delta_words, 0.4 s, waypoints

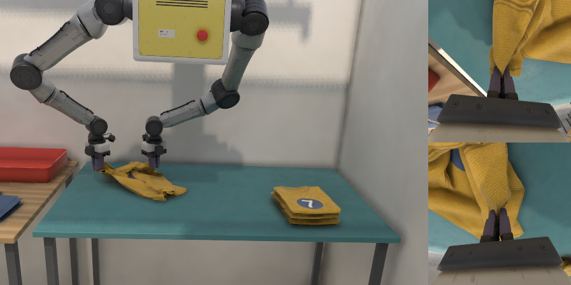R -231 586 1573, 0 100 1, 75 -1 67, 6. L -455 580 1512, 1 100 0, 85 -1 -53, 4. Base. Camera 668, 1 29 96, 100 -5 0

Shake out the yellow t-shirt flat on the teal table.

R right 30 up 24 away 23 ccw 11 close 1 L right 0 tipaway 0 close 3
